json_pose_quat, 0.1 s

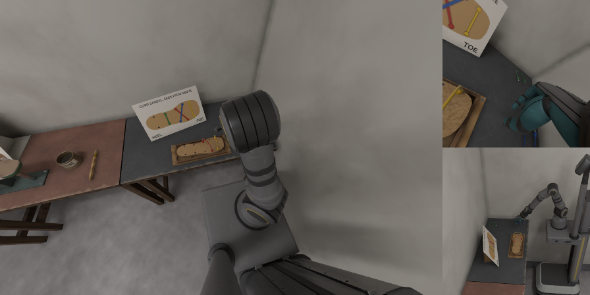R 449 -33 118, -1 -5 -100, 92 -38 1, 10, tips 13 23 104, 13 55 105, 5 37 62. Base. Camera 5 143 740, 49 -12 -86, -24 -97 0
{"arm": {"position": [0.449, -0.033, 0.118], "rotation": [0.016, 0.831, 0.556, -0.018], "gripper": 0.010, "thumb": [0.013, 0.023, 0.104], "index": [0.013, 0.055, 0.105], "middle": [0.005, 0.037, 0.062]}, "base": [0.000, 0.000, 0.000]}

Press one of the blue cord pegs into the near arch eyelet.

{"arm": {"position": [0.445, -0.062, 0.118], "rotation": [-0.013, 0.876, 0.481, 0.031], "thumb": [0.012, 0.023, 0.104], "index": [0.012, 0.055, 0.105]}}
